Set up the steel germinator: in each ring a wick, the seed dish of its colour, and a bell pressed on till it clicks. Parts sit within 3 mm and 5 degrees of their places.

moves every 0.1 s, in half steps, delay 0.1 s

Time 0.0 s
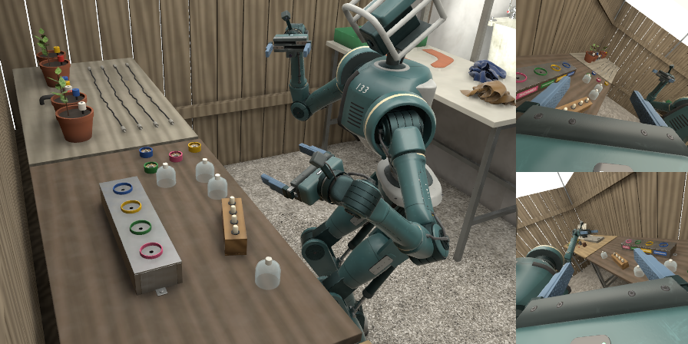C530 R529617640479507402403510521110e555687702 L522634494434506575570469564110e608679482

hold
R500494500 L500494500
R500482500e500482500 L500480500e500482500
R500464500e500464500 L500464500e500464500
R500450500e498452501 L500450500e499452498
R500448500e495448503 L500448500e498452497
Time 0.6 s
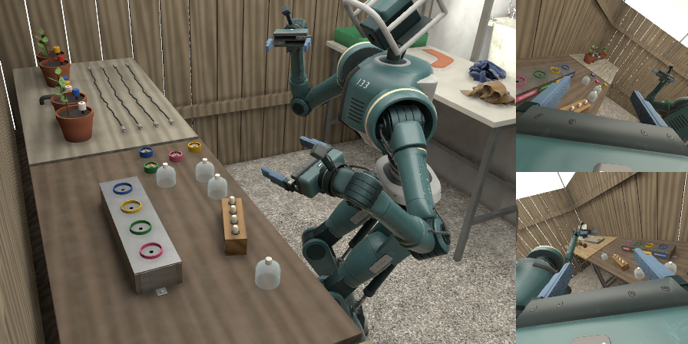C530 R529612640479507402403510521110e554683702 L522629494434506575570469564110e608675482

R500452500e497452502 L500452500e499454498
R500460500e502460499 L500462500e501460502
R500472500e510472494 L500472500e503466505
hold
hold
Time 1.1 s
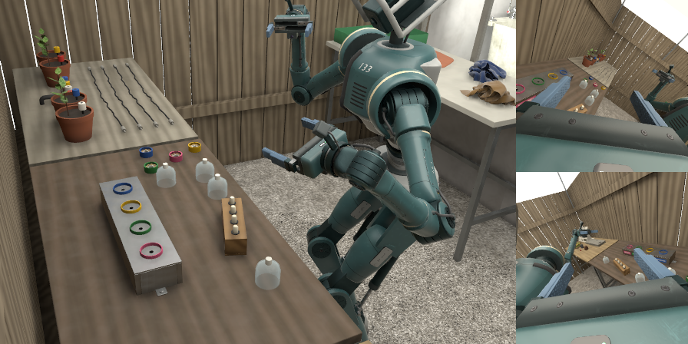C530 R529601640479507402403510521110e554671702 L522618494434506575570469564110e608664482

hold
R500498500
hold
hold
B500503503
B501508508
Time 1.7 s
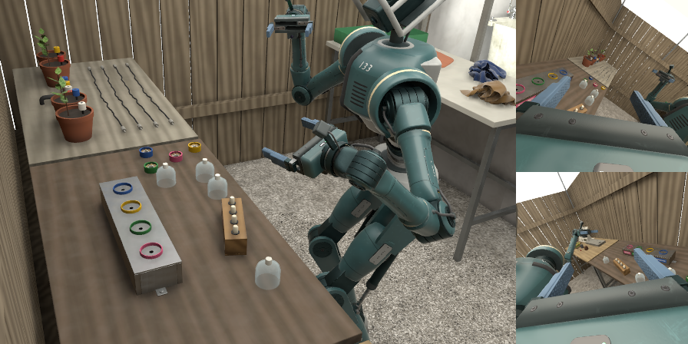C530 R529602640479507402403510521110e555671702 L522618494434506575570469564110e608664482

B501513513
B502518518
B502523523
B502527527
B502531531
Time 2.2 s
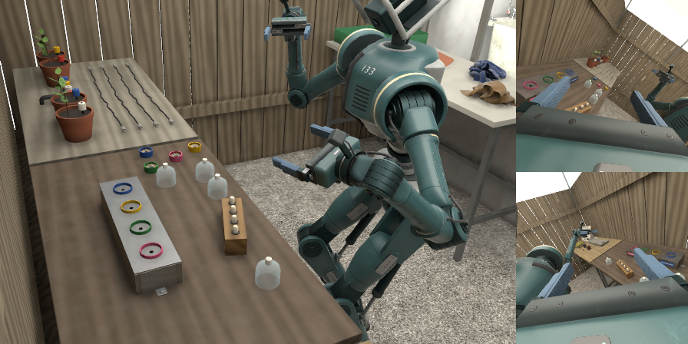C530 R527602629484507401402510516110e549671691 L528618482430506572567469568110e614664475

B503533534
B503535535
B503537537
B502538538
B502538539
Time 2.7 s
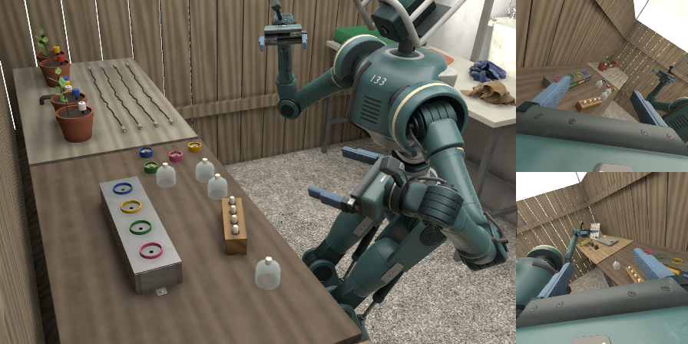C530 R524602600497507400401510504110e539671665 L543618455422506562558469575110e629664458

B502538538
B503536537
B503534534
B502531532
B502528528
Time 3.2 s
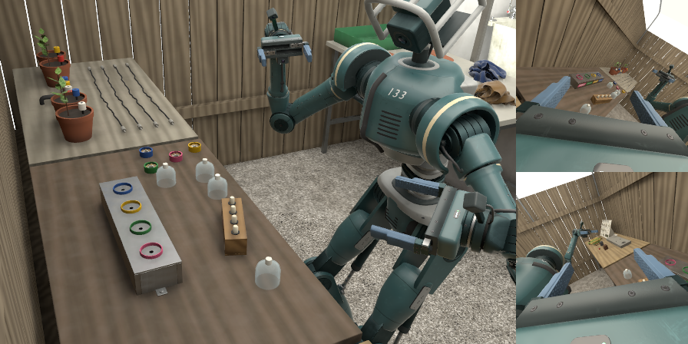C530 R526602568510507401401510490110e531671635 L564618427414506551547468582110e649664443

B502523524
B502519519
B501514514
B501509509
hold
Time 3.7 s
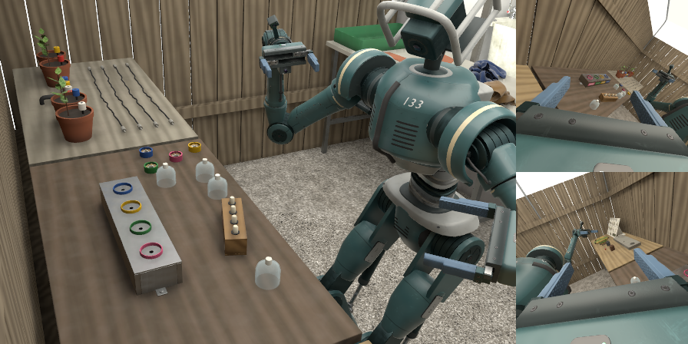C530 R529602550519507402402510482110e529671617 L579618412410506544540468586110e662664434

hold
hold
hold
hold
R489520497504506500460
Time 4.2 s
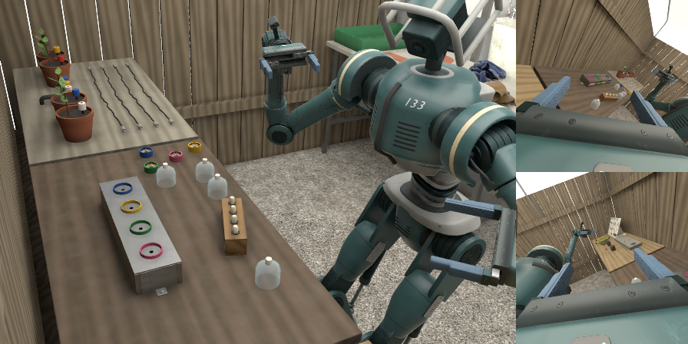C530 R529602549519507402402510482110e529671615 L580618411410506543540469586110e663664434

R476542495509512499460
R464564493515520498460
R455576491518524499460
R448586491521526500460
R446592490522528499460e543526519
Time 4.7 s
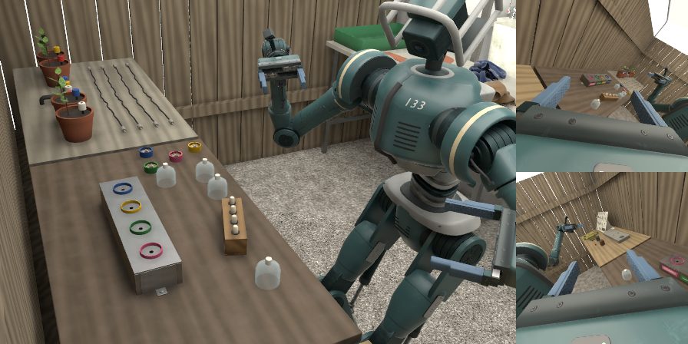C530 R523612547509515402401512493086e535676619 L580618411410506543540469586110e663664434

R446596490522530499460e544524516
R446596490522530499500e541522515
R446596490522530499500e539518514
R447594492522528499500e534514510
R448594491522528499500e532514507
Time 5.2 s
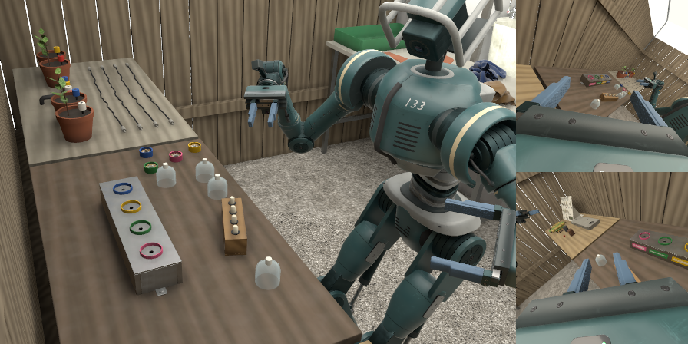C530 R508639545482536408404512524036e547682624 L580618411410506543540469586110e663664434

R448598491523530500500e531514501
R454600492523530500500e531516498
R458598495522528499500e528516493
R465592495520526498500
R472582496518524499500
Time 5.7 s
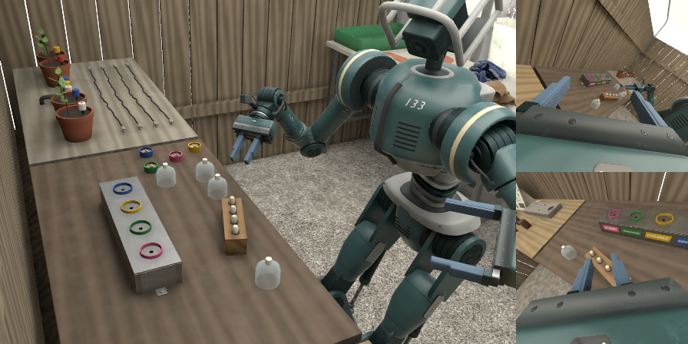C530 R495665543461554425413505549032e555686624 L580618411410506543540469586110e663664434

R485562497513518499500
R493544500509512499500
R498522501
R500508500
R500500500
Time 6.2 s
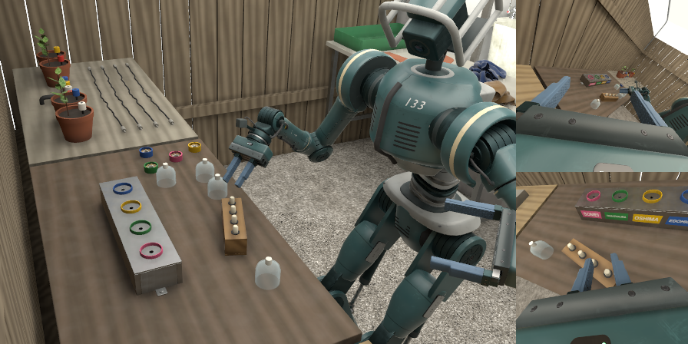C530 R491680542452561437421500561032e560689622 L580618411410506543540469586110e663664434

hold
R500502500
R498516501
R497532502
R498542501
R500544500500502500492
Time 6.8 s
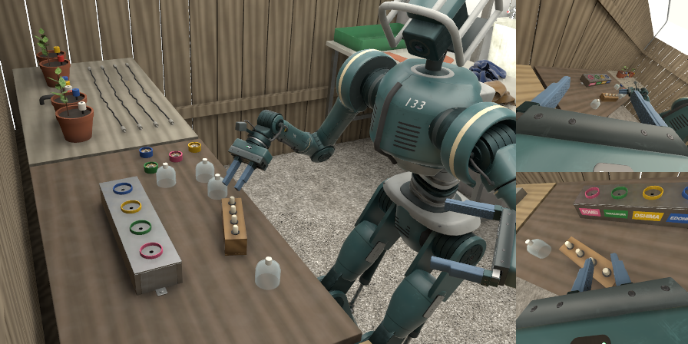C530 R491683542452561437421500561032e562689622 L580618411410506543540469586110e663664434

R500540500
R500532500
R500518500
hold
R500500500
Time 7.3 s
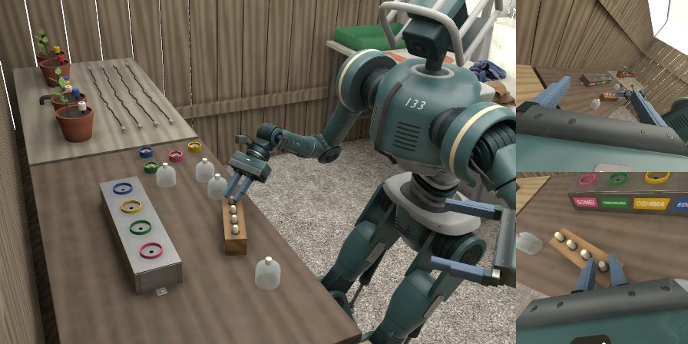C530 R491692542452561438421500562024e567690623 L580618411410506543540469586110e663664434

R500500500500500500484
hold
hold
hold
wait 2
R500482500
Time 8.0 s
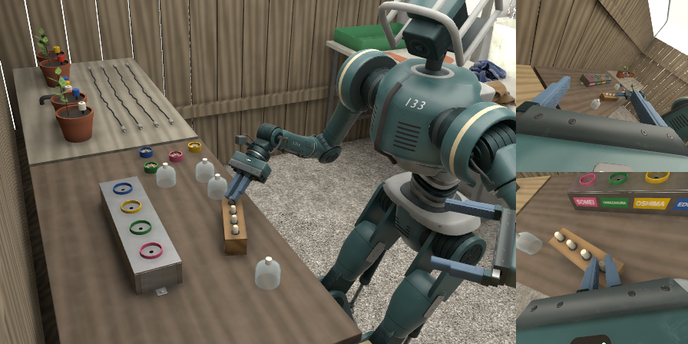C530 R491692542452561438421500562013e567690623 L580618411410506543540469586110e663664434

R500462500
R500444500
R494436501
R467446503500504500500
R437462507500508500500e443488473
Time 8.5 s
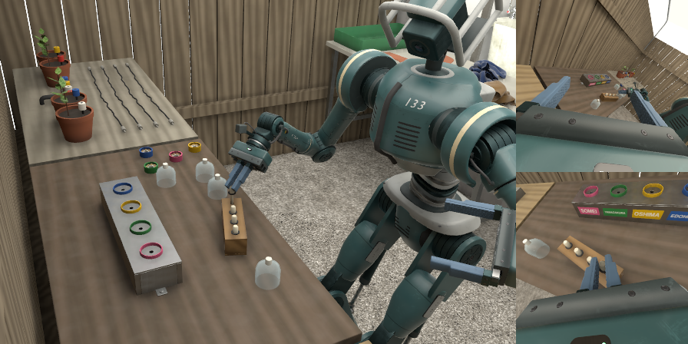C530 R490682542451561438421500562013e561689622 L580618411410506543540469586110e663664434

R410476509500510500500e441484470
R395480511501512502500e438480469
R390484514501514502500
R391488513500516500500
R389490512500516500500
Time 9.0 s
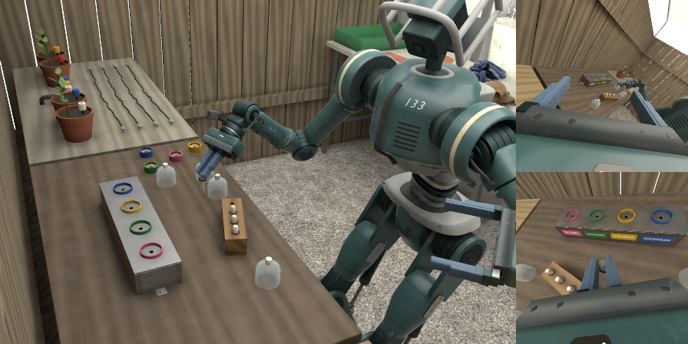C530 R468675545446562443427500569013e545684615 L580618411410506543540469586110e663664434

R389490512501514502500
R390492514501514502500
R390492514501516502500e450464462
R389494512498516501500e451460457
R391498513498514501500e451454457
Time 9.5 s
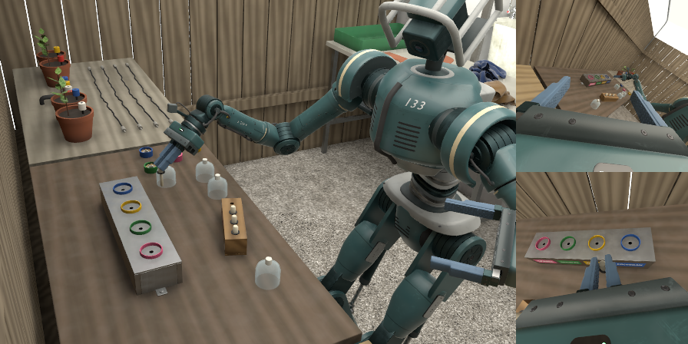C530 R439672548439562450437500578013e530675607 L580618411410506543540469586110e663664434

R403502513501514502500
R416506510501512502500
R439512506501510502500
R459516505
R479512503
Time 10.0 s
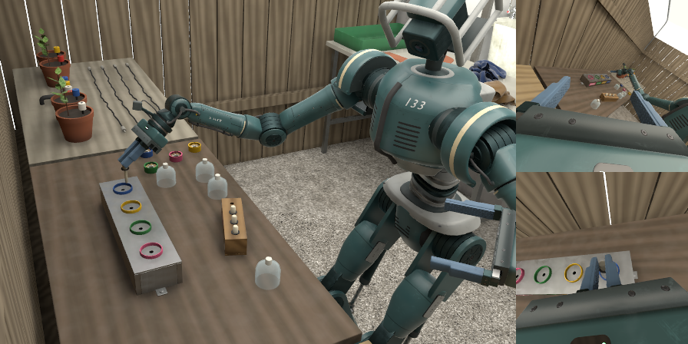C530 R416673551434562457445500584013e519663598 L580618411410506543540469586110e663664434

R494506501500502500500
R500502500
R502502499
hold
R503504494
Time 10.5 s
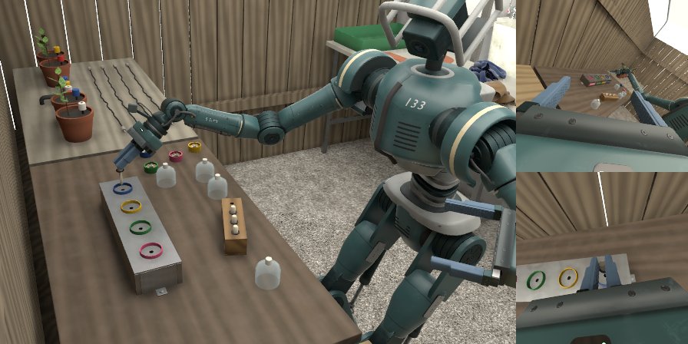C530 R413674551433562458447500585013e518662597 L580618411410506543540469586110e663664434

R507508489501500502500
R507514491
R503520498
R498524501
R498530501
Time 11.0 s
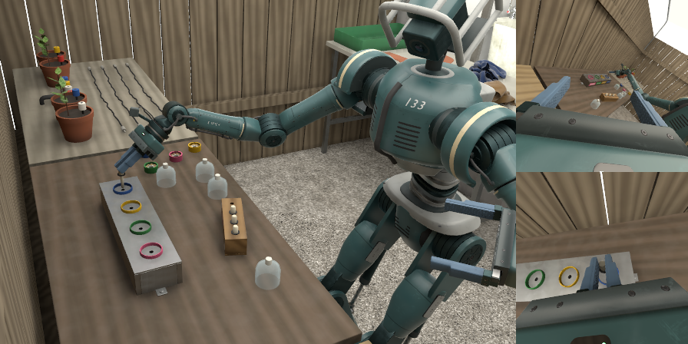C530 R414677550433561458447499585013e519664597 L580618411410506543540469586110e663664434

R500540500
R500550500
R500546500
R501536502
R501518502
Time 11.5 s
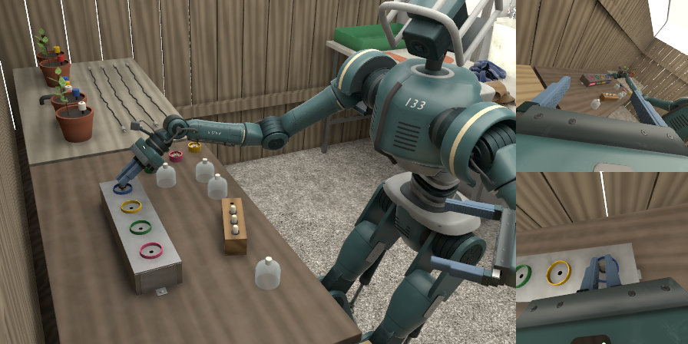C530 R414687550433561458447499585013e521666596 L580618411410506543540469586110e663664434

R500508500
hold
hold
R498502501500500500500
hold
hold
R500502500
R500500500
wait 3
R500500500500500500510
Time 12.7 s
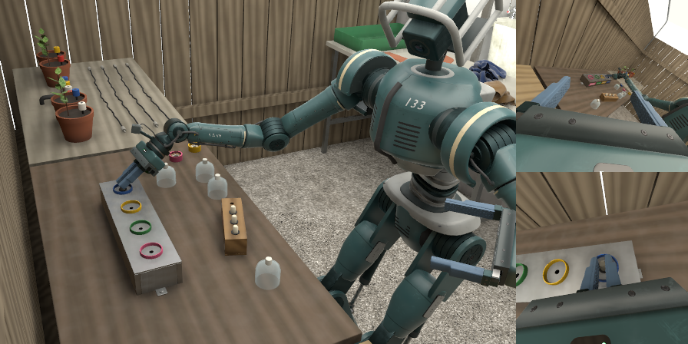C530 R414689550433561458447499585013e521667597 L580618411410506543540469586110e663664434

R500500500500500500507
hold
hold
R500496500
R504484500502498499500
R519470496502496499500
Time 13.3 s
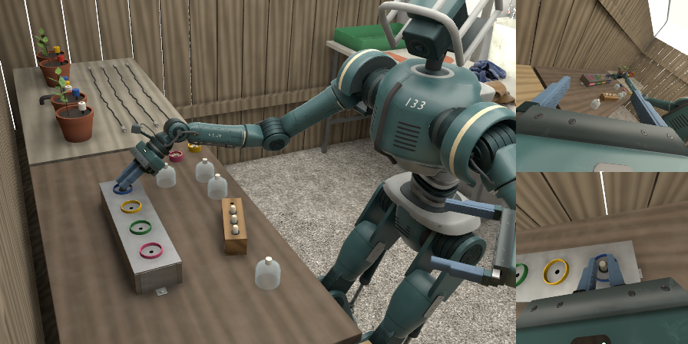C530 R414688550433561458446499584020e522667597 L580618411410506543540469586110e663664434

R551470488502492499500
R581484480499488498513
R600492476499484498500
R604496476500482500500
R608498474500482500500e550542531
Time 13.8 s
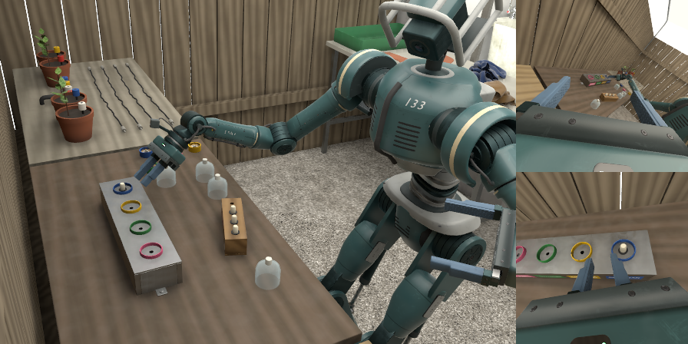C530 R431683546437562452439499579033e528674603 L580618411410506543540469586110e663664434

R608500471499482498500e550538526
R608500471499482498500e550532526
R608502474500482500500e548528527
R608504474500482500500
R608506474499482498500
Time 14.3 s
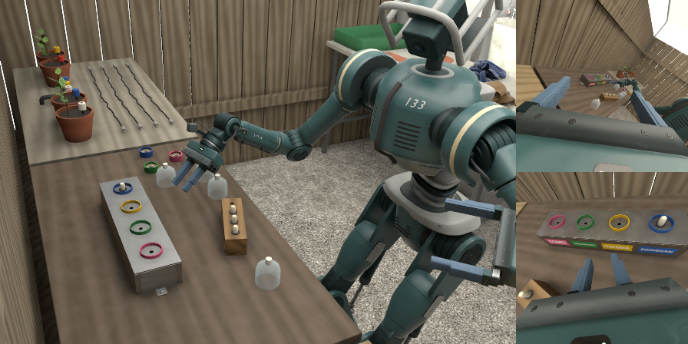C530 R459683539445561443427499569033e541683611 L580618411410506543540469586110e663663434

R608506474499482498500
R606508475499482498500
R594512478500484500500
R579514481500486500500
R556518485499490498500
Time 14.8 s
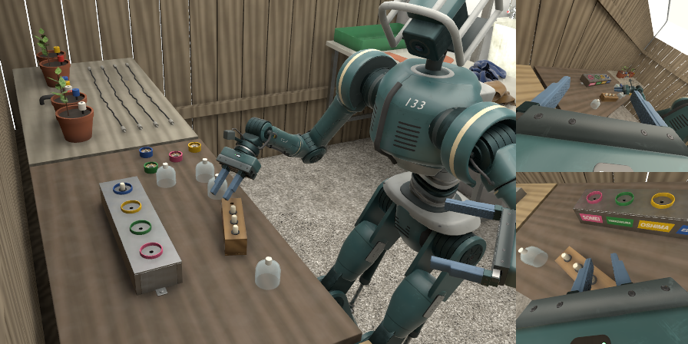C530 R486685533454561436418499557033e553688617 L580618411410506543540469586110e663664434

R536518490499494498500
R518512494
R506504499500498500500
hold
hold
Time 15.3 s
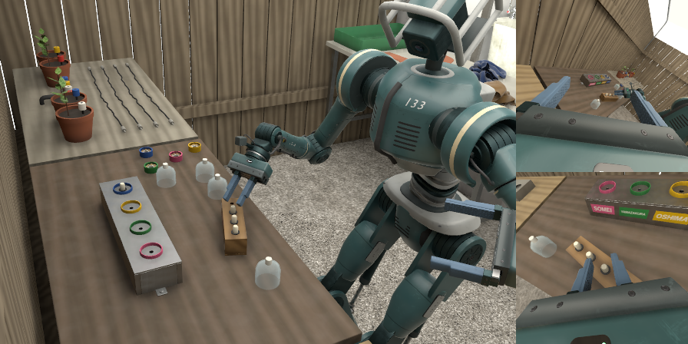C530 R492688531457561434416500554033e558689619 L580618411410506543540469586110e663664434

R497512499
R499522498500500500492e514506496
R499526498
R500520500
R500512500
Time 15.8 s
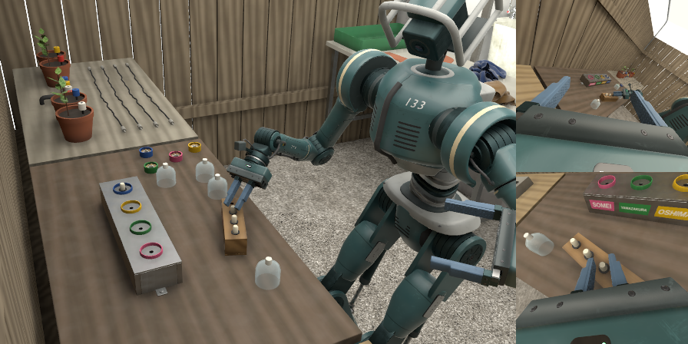C530 R492692531457561433416500554025e560690619 L580618411410506543540469586110e663663434

hold
hold
R500500500500500500484
hold
hold
hold
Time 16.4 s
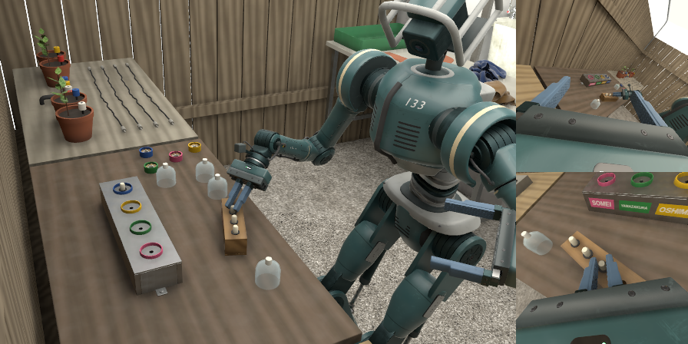C530 R492693531457561433416500554013e561690619 L580618411410506543540469586110e663664434

hold
hold
R500500500500500500496
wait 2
R500482500
R500462500
R500444500
R495438499
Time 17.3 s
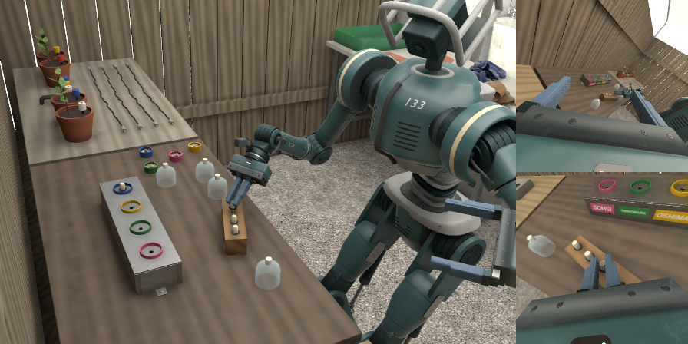C530 R492687531457561434416500554012e559690619 L580618411410506543540469586110e663664434

R467444499500504500500
R435460496500508500500
R409474495500510500500
R396482493500512500500e442480457
R388484494500514500500e445476453
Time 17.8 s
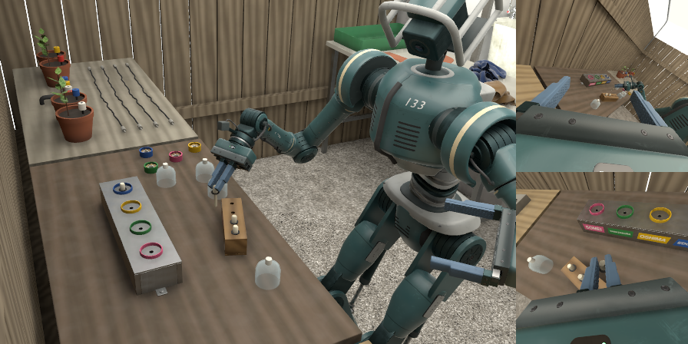C530 R477676530454561436419500558012e546686613 L580618411410506543540469586110e663664434

R388488494500514500500
R388488494499514503500
R388490494499514503500
R388492494501514502500
R389496493500514500500
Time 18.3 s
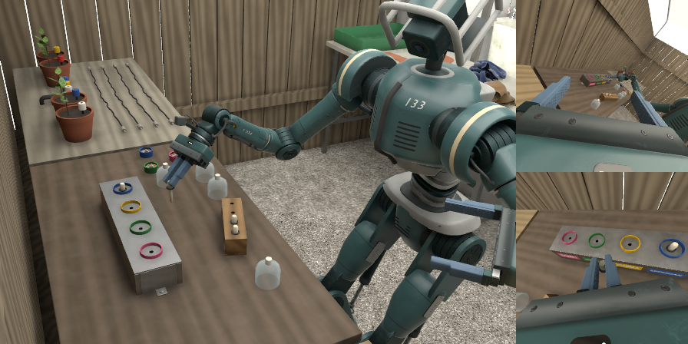C530 R448673528447561442426500568012e531677602 L580618411410506543540469586110e663664434

R400500496500512500500
R415506497498510501500e469462458
R436512498499508503500
R461518497501506502500
R481514499
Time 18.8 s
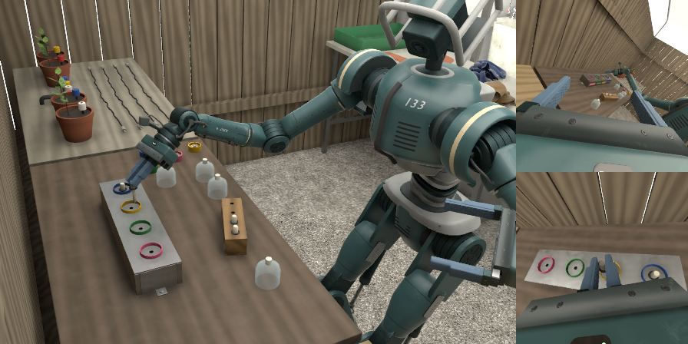C530 R427674527442561446432500574012e521666591 L580618411410506543540469586110e663664434

R493506500
hold
hold
R500508500
R499518498501500502500
R499526498
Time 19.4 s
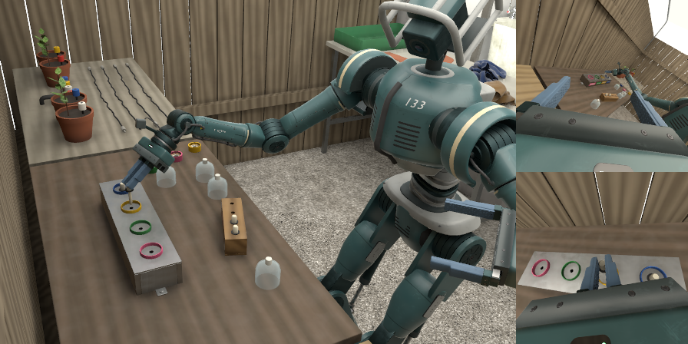C530 R425675527441561447433500574012e520665590 L580618411410506543540469586110e663664434

R500530500
R498538501
R498548501
R500546500
R500536500
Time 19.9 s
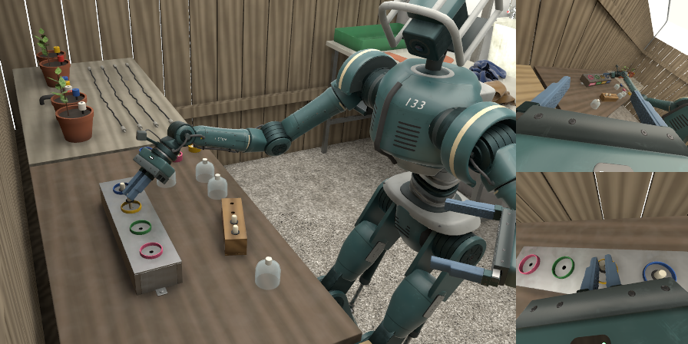C530 R424685527441561447433499574012e522668590 L580618411410506543540469586110e663664434

R500518500
hold
R501504502
hold
R501504502502500499510
R500504500502500499507
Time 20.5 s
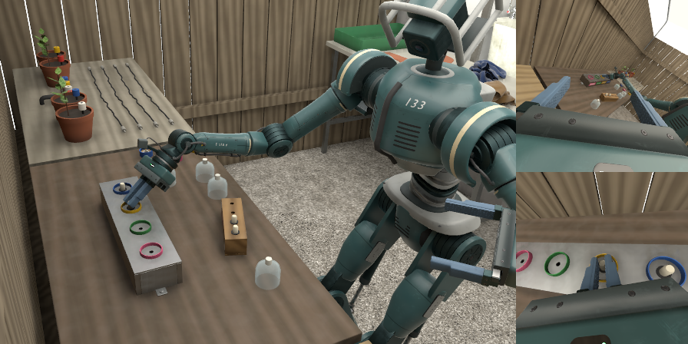C530 R425689527440560447433499574012e523669590 L580618411410506543540469586110e663663434

hold
hold
R501496502
R504480500
R515464498500498500500
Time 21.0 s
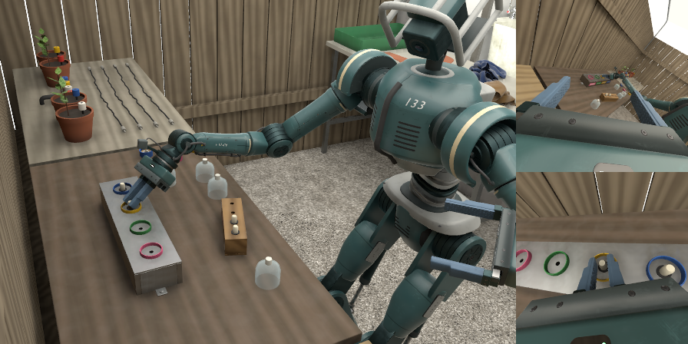C530 R425689527441561448433499574019e523669590 L580618411410506543540469586110e663664434

R547464493500492500500e516520516
R581478492499488498513e534540526
R599490491499486498500
R607494488500484500500
R610498486500482500500
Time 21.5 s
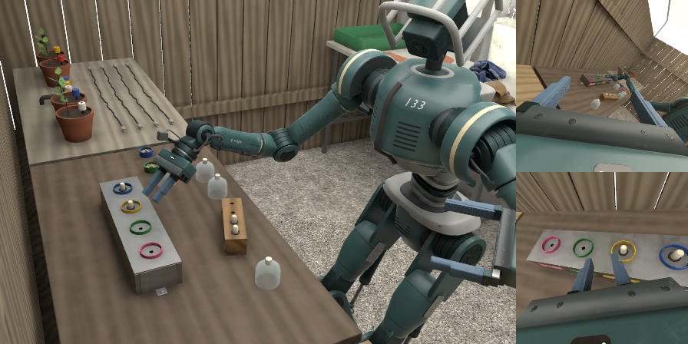C530 R442683526445561443427499568032e529675596 L580618411410506543540469586110e663664434

R610500486499482498500
R611502488499484498500
R611502488500484500500e547532526
R613504487500482500500e548530523
R609506487499482498500e548524523
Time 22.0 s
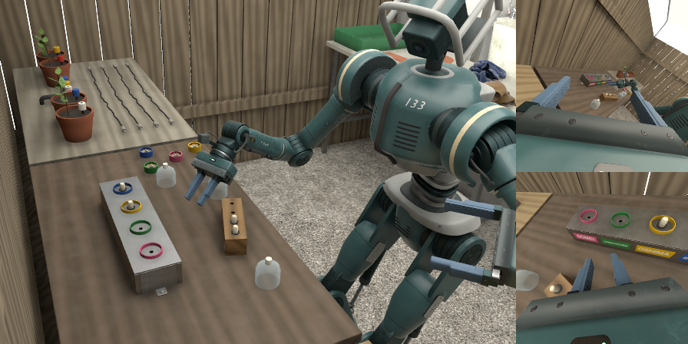C530 R468682523453561436419499558032e541684605 L580618411410506543540469586110e663664434

R598510489499484498500
R584514490499488498500
R560518492500490500500
R536518495500494500500
R518512499
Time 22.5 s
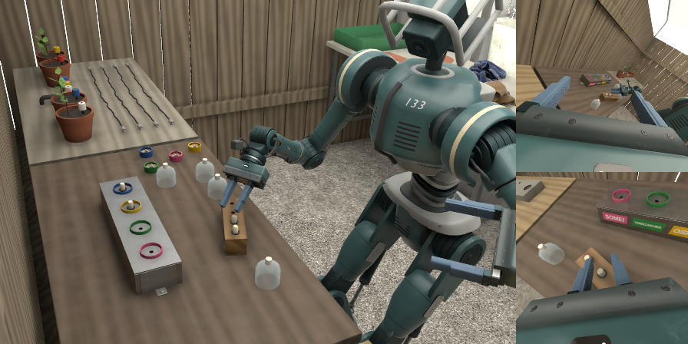C530 R492686520462561430412500548032e552689610 L580618411410506543540469586110e663663434

hold
R500500500
hold
R500504500
R501514497
R501526497500500500492
R499528498
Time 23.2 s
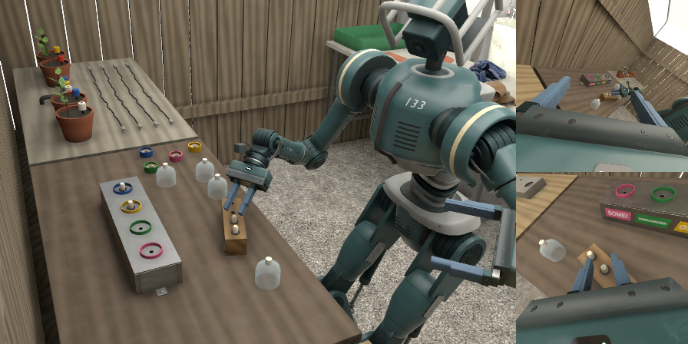C530 R494688520463561430412500547032e554690611 L580618411410506543540469586110e663664434

R500524500
R500514500
hold
hold
R500500500500500500484
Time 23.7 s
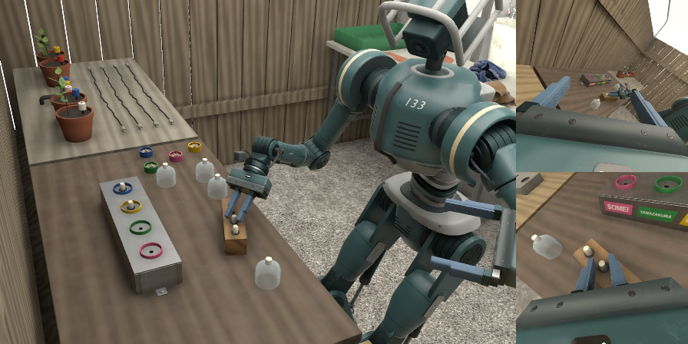C530 R494693519463561430412500547024e556691612 L580618411410506543540469586110e663664434

hold
hold
hold
hold
hold
R500482500
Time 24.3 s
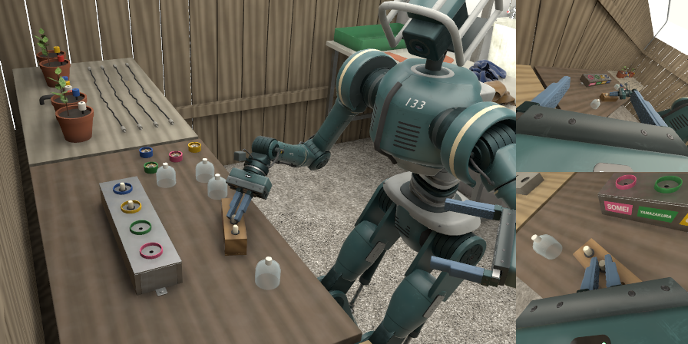C530 R494693519463561430412500547012e556691612 L580618411410506543540469586110e663664434

R500462500
R500444500
R495436499
R471444494500502500500
R445460486500506500500
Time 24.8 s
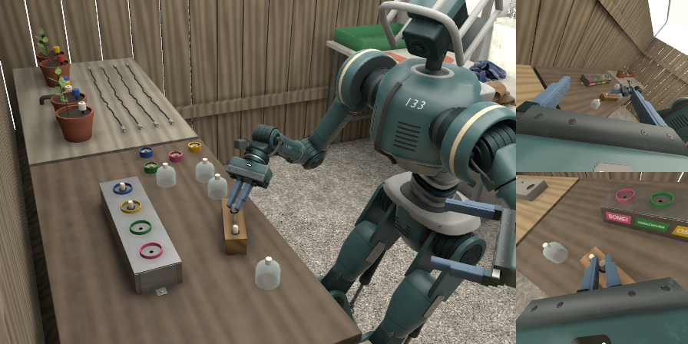C530 R493682519462561430412500547012e551689610 L580618411410506543540469586110e663664434

R422474478500510500500e453482451
R410480476500512500500e454478448
R404484475500512500500e453474451
R402486476500512500500e454468453
R404490475498514501500
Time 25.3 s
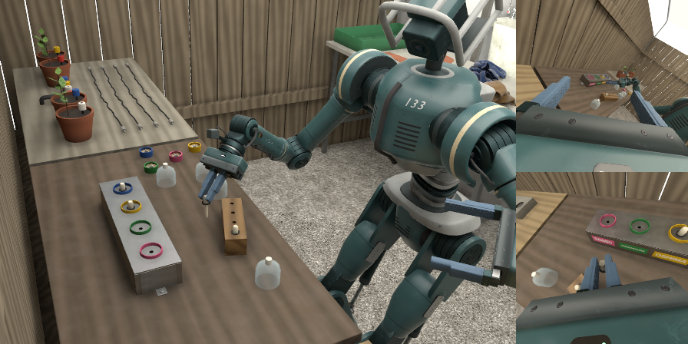C530 R473675514457561433416500554012e538683598 L580618411410506543540469586110e663664434

R402490476498514501500
R402492476501514502500
R405494477501512502500
R413500479500512500500
R424506482498510501500
